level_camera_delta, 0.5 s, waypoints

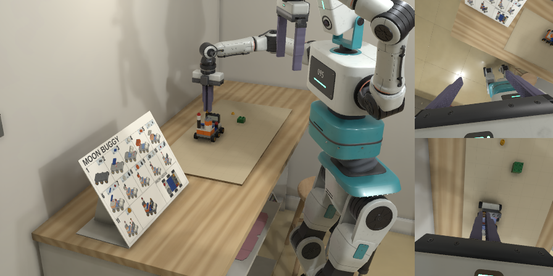R 3 802 2040, -1 100 0, 92 0 -40, 8. L 231 393 1386, 0 100 0, -19 0 98, 128. Base. Camera 923, 0 42 91, 100 0 0

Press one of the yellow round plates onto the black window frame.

R500502502500500499498 L498500501500500500500 B501500500
